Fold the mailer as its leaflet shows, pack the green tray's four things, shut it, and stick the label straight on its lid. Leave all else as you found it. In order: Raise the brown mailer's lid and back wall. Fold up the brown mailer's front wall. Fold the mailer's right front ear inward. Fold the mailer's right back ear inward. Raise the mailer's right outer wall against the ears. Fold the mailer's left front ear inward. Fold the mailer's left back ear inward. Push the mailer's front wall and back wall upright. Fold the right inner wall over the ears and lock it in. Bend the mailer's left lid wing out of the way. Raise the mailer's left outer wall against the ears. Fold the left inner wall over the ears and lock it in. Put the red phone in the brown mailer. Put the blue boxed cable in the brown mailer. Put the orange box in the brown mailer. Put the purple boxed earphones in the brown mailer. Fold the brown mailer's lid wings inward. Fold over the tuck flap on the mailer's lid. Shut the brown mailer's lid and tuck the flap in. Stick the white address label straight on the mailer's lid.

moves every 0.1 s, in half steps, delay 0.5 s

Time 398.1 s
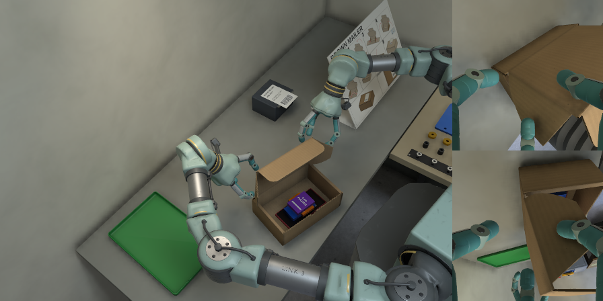C551 R549754463462583459506459409072t500456646i538523647m461522646e642708486 L497754427553582523556446562073t500544646i538478647m462478646e484710344

R490500472510482502500 L529500496506520508500m500502500
R501500478508486503500 L519500490
Ri498502500
Lm500503501
R500498496
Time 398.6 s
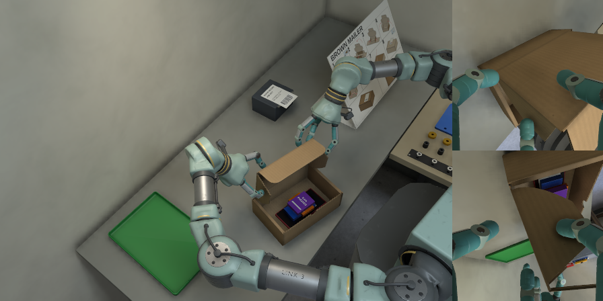C551 R546754457458581459497453412072t500456646i539521647m461522646e641711486 L504754428554581524553446565073t500544646i538478647m461477646e484711345

Ri498503500
Ri497503500
hold
hold
R506502484504492505500 L512502488506508504500m500502499
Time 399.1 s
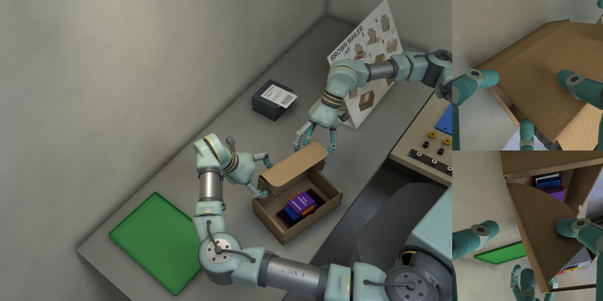C551 R545754454461583459505458410073t500456646i540521647m461522646e638710485 L507754428553582521561446559073t500544646i538478647m462477646e485711345

R512506473510484509500 L522508480512516508500
R519514462514478512500 L531514470517524508500
R521518456516476513500 L533518464517526510500m499502500
R521524456515476511500 L532524463517526510500
R521528458515476511500m501501501 L531528465515524511500m500501500
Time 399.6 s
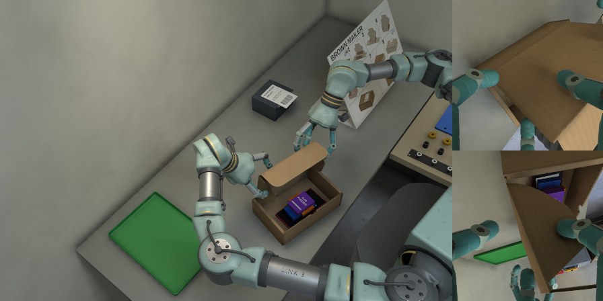C551 R545754454461583459505458410073t500456646i539522647m461522646e638710485 L507755428553582521560446559073t500544646i538478647m462478647e485711345

R521530463514476507500 L527532467513524510500
R519532468513478505500i497499499 L522532471510522509500
R517530473512482503500m502502500 L520530474508518509500
R513526479510486502500m503502500 L516526480506514508500
R509518485507490501500 L512518486m502502500
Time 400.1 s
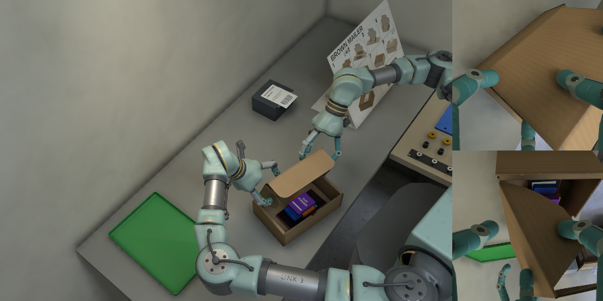C551 R548757447461583461520466408073t500456646i539524647m461521646e640711486 L512757423551583522571445545073t500545646i538478647m461478647e483713340

Ri497499500m504502500 L506510493502506504500t500498501m502502500
Ri497499500m504501500 L503502497
Lt500498500m502502500
Rm504501500 Lm503502500
Ri496499500
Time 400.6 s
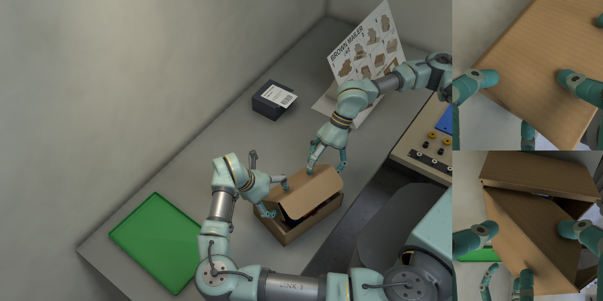C551 R551764442463585463534475409074t500456646i539523646m460522647e640713485 L516764418549585521579447530074t500545646i538478647m460477647e483716335

R502488506i496498500m505500500 L503492497489498509500
R504468520m505500499 L505484496472496527500
R494458537501502497500 L507476497457496542500t500503500i504497500m499500500
R476460551506504493500m500499500 L510470498447496553500t500504500m497499500
R454478561508506488500t500495500i504502500m494501500 L512470493449482548500t500509500i507496500m493496500
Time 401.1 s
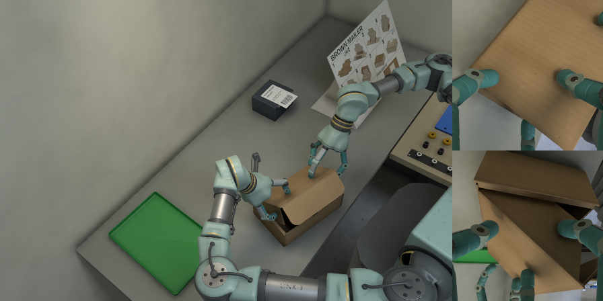C551 R552765441463585463537476410074t500456646i539523646m460523647e640714485 L516765417548585520581448528073t500545647i538478647m461478647e483717334

R430496565511506485500i506503500 L517474484457460536500t500509500
R415510562511508485500m495502500 L521480474469438524500t500509500i505497500m494496500
R407520552513508484500 L525484466476426519500t500510500i505497500m494496500
R406532535517496484500 L529486466479422518500
R409546515526476480500 L536486472480420515500t500506500
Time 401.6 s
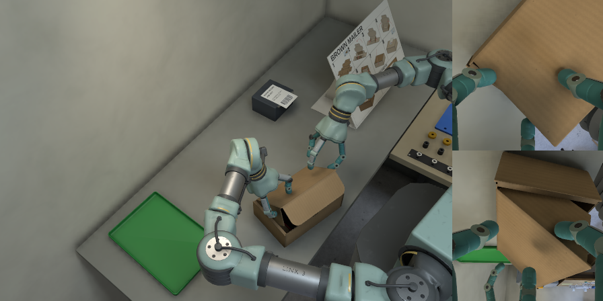C551 R550760447465587464535477409069t500456646i536521647m464523646e640711486 L516762416529596501588473538077t500547647i541476647m460478647e484707344

R411560494532456478500 L543486479480420515500t500503499
R411570475536444476500 L546486485482420514500t500501500
R422572466531450480500 L547486487480420515500t500499500
R444568465521466489500 L549486492480420515500t500498500
R464564472 L551486498480420515500t500497500
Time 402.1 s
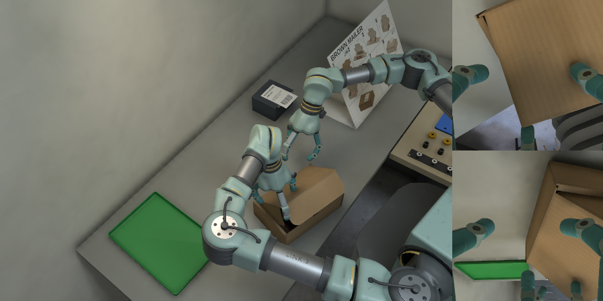C551 R533764458474593472531481407080t500451646i542524646m458524646e622706482 L520759411515598488566499575099t500560647i548472647m452472647e487699351

R476558475 L553486501480418515500t500496500
R489548474 L554492505490420517500t500496500
R505532470 L556500504504420520500t500496500e510534524
R512516471 L557508506517424525500e509540522
R513504479 L555510507522430527500t500497500
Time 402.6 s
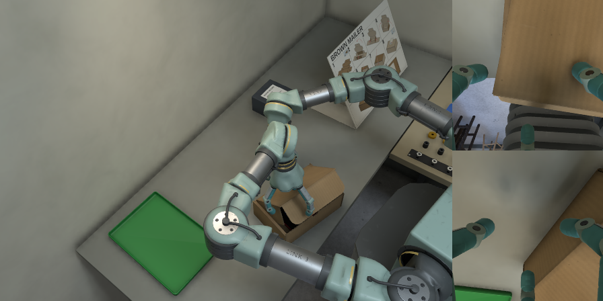C551 R518778454494599486556492418080t500451646i542524646m458524646e593706466 L529757408514598484516514598100t500561646i549472647m451472647e488700355

L543518510530444529500
L525530513537464530500
L510536513537484526500
L501534513530496520500t500498501
L496526510520500511500
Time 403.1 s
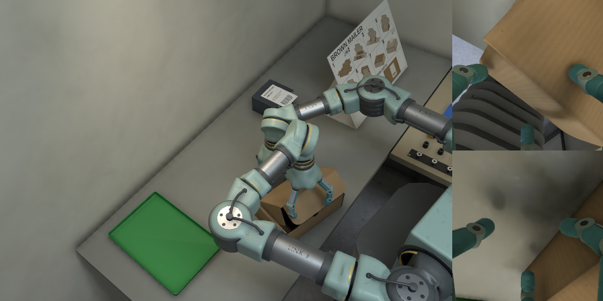C551 R517786449494599487557493418080t500451646i542524646m458524646e589712463 L539756409508599490461513591098t500558646i549472647m451472647e491704361

L492524512511500506500
L491522515506500504500
L489520515503500501500
L488518518499500498500t500500501
L486516519496500495500t500501500i499502500
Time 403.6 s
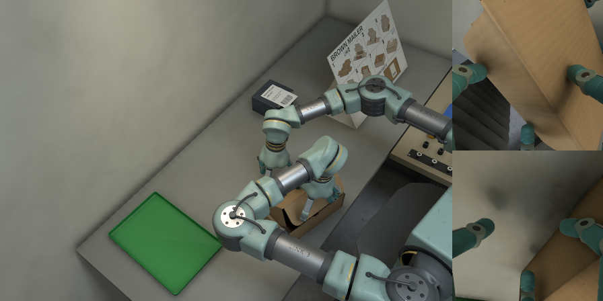C551 R517786448494599487557493418080t500451646i542524646m458524646e590712463 L542762413491599512444485581097t500556646i550471647m451472647e492708363

L489518515
L496516506499500498500
L502516499503500501500t500499500
L505516496
L504516494t500498500i499503500
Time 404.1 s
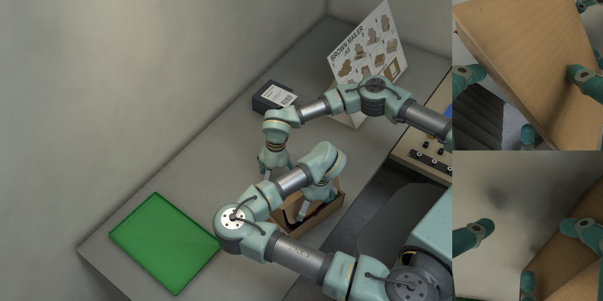C551 R517786448494599487557493418080t500451646i542524646m458524646e590712463 L540766416489598516444481581098t500556647i550470647m451472647e492711363

L504516494497502499500
L504516494495502498500
L504516494492502497500
L504512494t500497500
Li499503500
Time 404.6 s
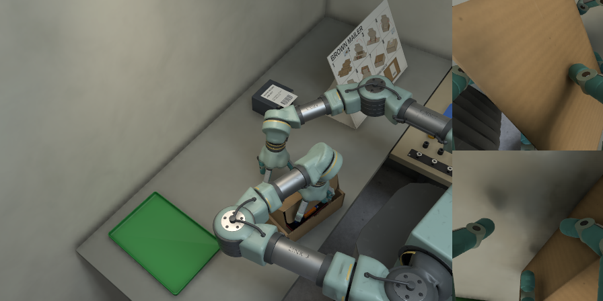C551 R517786448494599487557493418080t500451646i542524646m458524646e590712463 L539769417489598516444481580099t500558647i549471647m451472647e492713363

L503506497
Li499504500
Lt500497501
hold
hold
